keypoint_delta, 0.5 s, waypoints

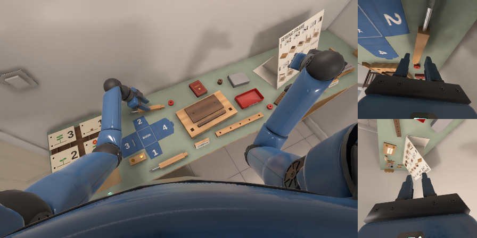R 451 460 466, 36 64 67, -88 0 47, 26. L -176 772 481, 50 86 11, -21 0 98, 40. Base. Camera 828, 0 89 46, 100 0 0

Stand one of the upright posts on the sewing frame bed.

R500500500 L500535501 B500500500
